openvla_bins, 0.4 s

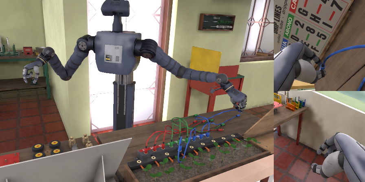R -645 -59 1320, 1 100 -7, -83 -3 -56, 15, tips 15 25 124, 15 68 126, 6 43 74, -10 40 66, -21 39 59. L 634 119 1333, 41 85 33, -32 -20 92, 3, tips 14 -33 125, 16 -57 126, 7 -45 62, -10 -43 56, -22 -42 51. Base. Camera 611, 4 -95 -32

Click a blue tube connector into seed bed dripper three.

128 128 128 128 128 128 40 128 128 128 128 128 128 128 128 128 128 128 128 128 128 128 88 116 71 111 106 166 1 127 128 128 128 127 129 128 128 128 128 128 128 128 128 128 128 128 128
